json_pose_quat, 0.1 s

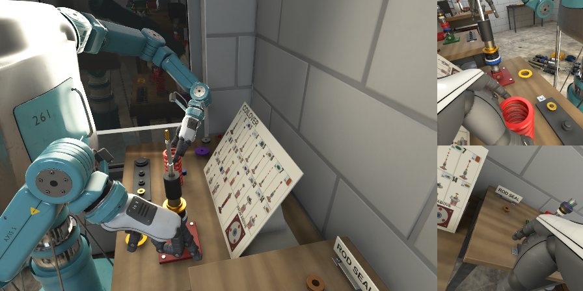R 439 -220 920, 0 14 -99, 100 -4 0, 72, tips 15 -12 123, 16 105 124, 6 44 74. L 327 236 822, -51 -17 -84, -33 95 0, 47, tips 15 -5 124, 15 -90 126, 6 -43 74. Base. Camera 573 -535 1329, -10 85 -51, 99 12 0
{"right": {"position": [0.439, -0.220, 0.920], "rotation": [0.048, -0.721, -0.690, -0.049], "gripper": 0.072, "thumb": [0.015, -0.012, 0.123], "index": [0.016, 0.105, 0.124], "middle": [0.006, 0.044, 0.074]}, "left": {"position": [0.327, 0.236, 0.822], "rotation": [0.275, 0.159, -0.947, 0.046], "gripper": 0.047, "thumb": [0.015, -0.005, 0.124], "index": [0.015, -0.090, 0.126], "middle": [0.006, -0.043, 0.074]}, "base": [0.000, 0.000, 0.000]}

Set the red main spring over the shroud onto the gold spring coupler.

{"right": {"index": [0.016, 0.106, 0.124]}, "left": {"gripper": 0.040, "thumb": [0.015, -0.011, 0.124], "index": [0.015, -0.086, 0.126]}}
